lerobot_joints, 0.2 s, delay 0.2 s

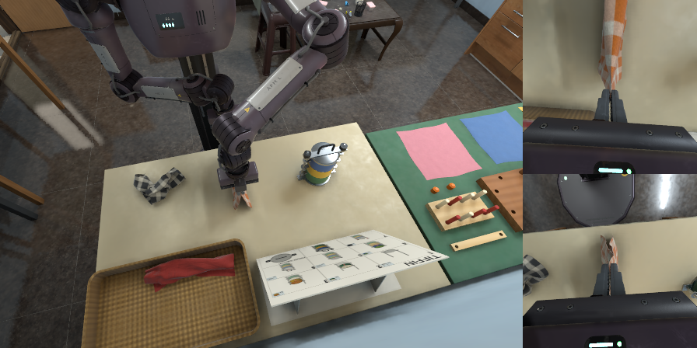R joints -4 6 -57 113 -3 -106 -120, 249 61 139, 0 1 -100, 0 100 1, 2. L joints 84 17 -111 84 -67 -4 -23, 478 58 134, 1 0 -100, 0 100 0, 2. Torso joints 846. Base. Camera 838 35 844, -49 13 -86, 24 97 1
{"right_j1.pos": -4.4, "right_j2.pos": 5.7, "right_j3.pos": -57.2, "right_j4.pos": 113.4, "right_j5.pos": -2.8, "right_j6.pos": -105.9, "right_j7.pos": -119.7, "right_grip.pos": 2, "left_j1.pos": 84.3, "left_j2.pos": 17.2, "left_j3.pos": -110.7, "left_j4.pos": 83.8, "left_j5.pos": -66.9, "left_j6.pos": -3.8, "left_j7.pos": -23.3, "left_grip.pos": 2, "t1.pos": 846.4, "forward.pos": 0.0, "left.pos": 0.0, "turn_left.pos": 0.0}

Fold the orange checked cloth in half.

{"right_j1.pos": -1.2, "right_j2.pos": 0.2, "right_j3.pos": -58.1, "right_j4.pos": 111.4, "right_j5.pos": -3.1, "right_j6.pos": -110.2, "right_j7.pos": -119.0, "right_grip.pos": 1, "left_j1.pos": 87.5, "left_j2.pos": 21.5, "left_j3.pos": -109.6, "left_j4.pos": 86.3, "left_j5.pos": -69.3, "left_j6.pos": -1.6, "left_j7.pos": -24.9, "left_grip.pos": 0, "t1.pos": 846.4, "forward.pos": -0.2, "left.pos": 0.0, "turn_left.pos": 0.0}
